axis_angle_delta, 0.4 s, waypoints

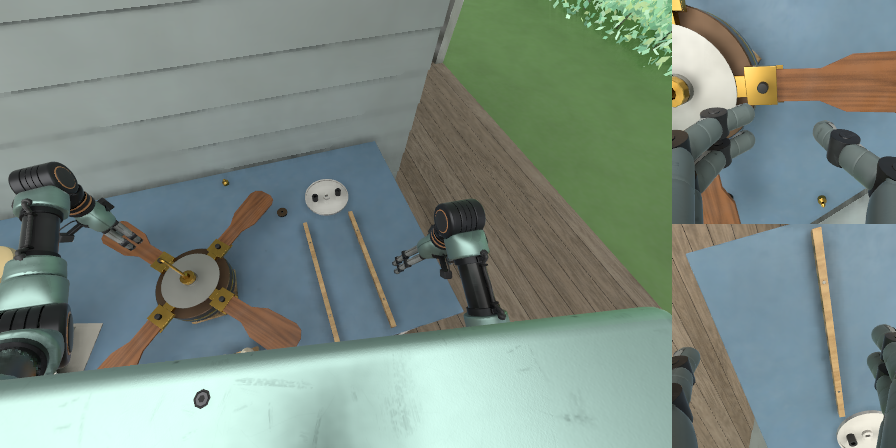R 357 -269 247, 0 0 -100, 0 100 0, 126, tips 0 -75 146, 12 74 147, -12 74 147. L 508 532 271, 0 0 -100, 62 78 0, 44, tips 0 31 145, 12 -30 146, -12 -30 146. Base. Camera 118 -3 917, 50 -5 -87, -10 -99 0

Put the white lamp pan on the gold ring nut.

right position: 0.1 -0.1 -0.1; rotation: 0.99 -0.11 0.13 0.2; thumb: 0.0 0.0 0.0; index: 0.0 0.0 0.0; middle: 0.0 0.0 0.0
left position: 0.1 -0.2 0.0; rotation: 0.75 0.66 -0.05 0.1; gripper: 4.5; thumb: 0.0 0.1 0.0; index: 0.0 0.0 0.0; middle: 0.0 0.0 0.0
base: 1.2 -1.1 -7.9
